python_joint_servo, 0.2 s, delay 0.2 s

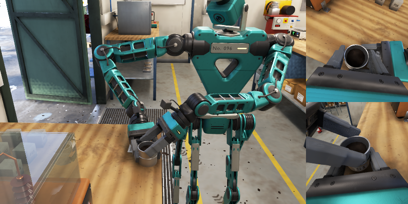R joints 13 83 -54 118 -47 -24 -61, 458 -326 22, 90 25 -36, 27 -96 0, 61. L joints 58 -21 -68 55 -125 45 -10, 460 -327 63, 21 -77 -61, -96 -27 0, 63. Torso joints 219. Camera 1135 -299 509, -92 -1 -40, -2 100 1
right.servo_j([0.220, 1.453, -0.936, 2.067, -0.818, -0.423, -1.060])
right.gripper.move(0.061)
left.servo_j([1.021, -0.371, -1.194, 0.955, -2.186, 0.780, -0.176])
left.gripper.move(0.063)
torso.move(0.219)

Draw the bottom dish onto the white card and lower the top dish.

right.servo_j([0.220, 1.454, -0.936, 2.068, -0.817, -0.423, -1.061])
right.gripper.move(0.054)
left.servo_j([1.028, -0.373, -1.192, 0.958, -2.186, 0.786, -0.169])
left.gripper.move(0.053)
